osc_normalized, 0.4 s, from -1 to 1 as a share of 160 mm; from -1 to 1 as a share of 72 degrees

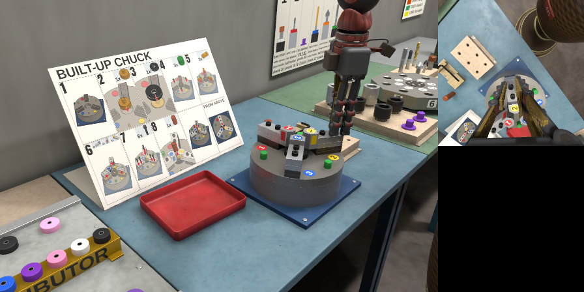R 425 142 152, 0 0 -100, -91 42 0, 21. Camera -93 780 507, 75 -47 -47, -53 -85 1

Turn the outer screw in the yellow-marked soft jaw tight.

[0.032, 0.000, -0.001, 0.003, -0.002, 0.716, 0.74]
